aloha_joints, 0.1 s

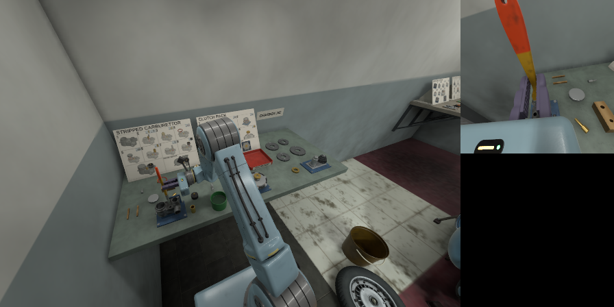R joints -10 42 -6 113 59 113 -11, 527 236 982, -2 100 1, 100 2 0, 11. Torso joints 465. Camera 21 151 1467, 74 -31 -60, -38 -92 0
[-0.176, 0.726, -0.113, 1.968, 1.021, 1.972, -0.193, 0.16, 0.465]

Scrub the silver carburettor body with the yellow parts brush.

[-0.176, 0.730, -0.114, 1.960, 1.027, 1.968, -0.189, 0.00, 0.465]
